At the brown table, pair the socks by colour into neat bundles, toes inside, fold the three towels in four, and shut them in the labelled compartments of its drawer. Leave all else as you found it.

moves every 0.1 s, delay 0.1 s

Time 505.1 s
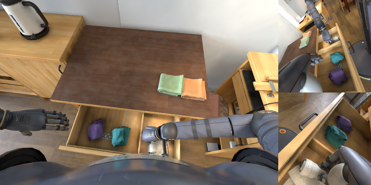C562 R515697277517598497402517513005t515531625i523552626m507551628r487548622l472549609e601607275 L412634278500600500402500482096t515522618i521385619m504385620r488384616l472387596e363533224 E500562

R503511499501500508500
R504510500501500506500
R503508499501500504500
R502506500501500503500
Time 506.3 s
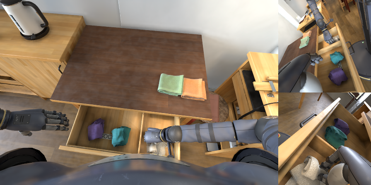C562 R516702277505600499401505513005t515532625i523552626m507552628r487548622l472549609e603607271 L412634278500600500402500482096t515522618i521385619m504385620r488384616l472387596e363533224 E500562

R506501500499500492500
R508501500499500491500
R509500500499500490500
R509500500498500489500e493498511
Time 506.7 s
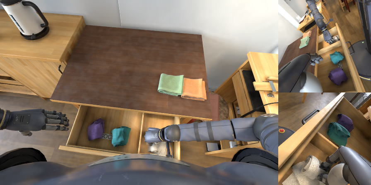C562 R519702277516599498402516513005t515532625i523552626m507551628r487548622l472549609e602607272 L412634278500600500402500482096t515522618i521385619m504385620r488384616l472387596e363533224 E500562

R508499499498500489500e493498512
R508498500499500490500
R508498500499499490500
R508497500498499490500
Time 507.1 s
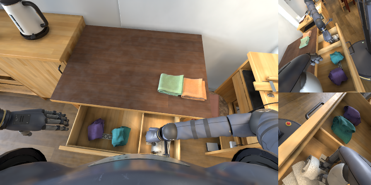C562 R523701277531595496406532513005t515531625i523551626m507551627r487548622l472549609e600607276 L412634278500600500402500482096t515522618i521385619m504385620r488384616l472387596e363533224 E500562

R507495500498500490500
R506493500499500490500
R504491500499500491500t505539483
R503490499499500492500
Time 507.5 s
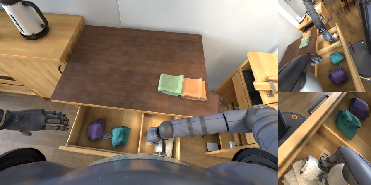C562 R527698277545589494412546512005t515531625i523551626m507550627r487548622l472549609e597606280 L412634278500600500402500482096t515522618i521385619m504385620r488384616l472387596e363533224 E500562

R502489499499500493500
R501489500499500493500
R501489500499500493500
R500489500499500493500
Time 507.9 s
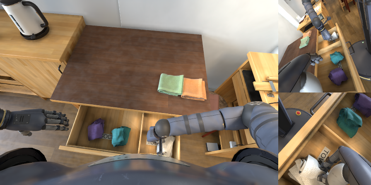C562 R528693277554584492417555511005t515530625i522550626m507550627r487548622l472549609e594606282 L412634278500600500402500482096t515522618i521385619m504385620r488384616l472387596e363533224 E500562

R500489500499500494500
R500490500500500495500t505540482
R500493500500500496500
R500496500
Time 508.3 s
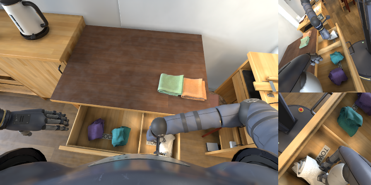C562 R528689276561579492422562511005t515530625i522550626m507550627r487548622l472549609e592606285 L412634278500600500402500482096t515522618i521385619m504385620r488384616l472387596e363533224 E500562

R500498500499500499500
hold
hold
R502501500500500499500
R504502501
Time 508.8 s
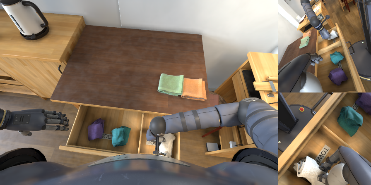C562 R528688276562578491423563510005t515530625i522550626m507550627r487548622l472549609e591606285 L412634278500600500402500482096t515522618i521385619m504385620r488384616l472387596e363533224 E500562

R507503501500500499500
R509505501500500498500
R509507501
R507507501
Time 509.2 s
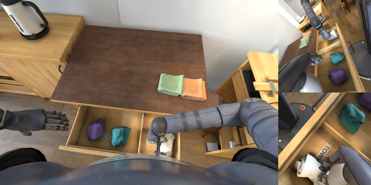C562 R531689277564577491424564510005t515530625i522550626m507550627r487548622l472549609e592605285 L412634278500600500402500482096t515522618i521385619m504385620r488384616l472387596e363533224 E500562

R505507500
R504507500
R502506501
R501505500
